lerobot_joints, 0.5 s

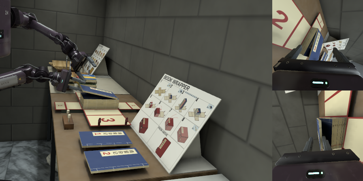R joints -1 -5 -61 98 49 -20 -101, 480 137 131, 93 26 -26, -25 -7 -97, 32. L joints 100 96 -121 124 -18 -1 -15, 498 281 179, 68 -46 -57, 48 -31 82, 110. Torso joints 742. Base. Camera 651 -1186 457, 9 97 -24, 99 -6 11
{"right_j1.pos": -1.2, "right_j2.pos": -4.6, "right_j3.pos": -61.4, "right_j4.pos": 97.6, "right_j5.pos": 48.6, "right_j6.pos": -19.9, "right_j7.pos": -101.0, "right_grip.pos": 29, "left_j1.pos": 100.1, "left_j2.pos": 96.2, "left_j3.pos": -121.1, "left_j4.pos": 123.5, "left_j5.pos": -18.4, "left_j6.pos": -0.6, "left_j7.pos": -14.7, "left_grip.pos": 100, "t1.pos": 741.9, "forward.pos": 0.0, "left.pos": 0.0, "turn_left.pos": 0.0}

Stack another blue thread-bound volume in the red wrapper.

{"right_j1.pos": 3.4, "right_j2.pos": -4.7, "right_j3.pos": -63.5, "right_j4.pos": 97.0, "right_j5.pos": 52.8, "right_j6.pos": -32.1, "right_j7.pos": -100.5, "right_grip.pos": 29, "left_j1.pos": 100.1, "left_j2.pos": 96.2, "left_j3.pos": -121.1, "left_j4.pos": 123.5, "left_j5.pos": -18.3, "left_j6.pos": -0.5, "left_j7.pos": -14.7, "left_grip.pos": 100, "t1.pos": 742.0, "forward.pos": -0.1, "left.pos": -0.1, "turn_left.pos": 0.0}
